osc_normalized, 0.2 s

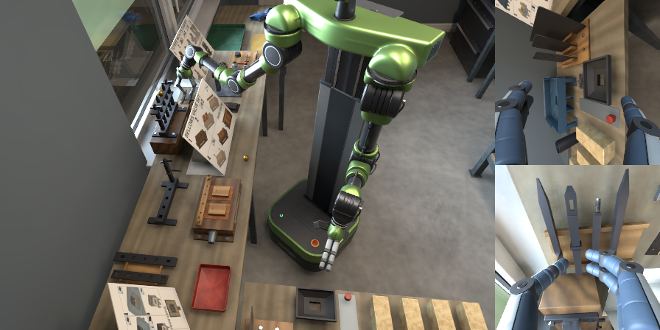R 207 -843 80, 21 18 -96, -65 76 0, 25, tips 0 -21 145, 12 20 146, -12 20 146. L 469 357 94, 78 28 -56, -50 -27 -83, 126, tips 0 75 145, 12 -74 147, -12 -74 147. Base. Camera 942 551 1214, -40 -50 -77, -73 68 -6

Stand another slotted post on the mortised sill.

[-0.001, -0.004, -0.004, 0.011, -0.007, 0.000, 0.61, 0.000, 0.000, 0.000, 0.000, 0.000, 0.000, 0.000, 0.000, 0.000, 0.000, 0.000, 0.000, 0.000, 0.000, 0.000, -1.00, 0.000, 0.000, 0.000, 0.000, 0.000, 0.000, 0.000, 0.000, 0.000, 0.000, 0.000, 0.000]
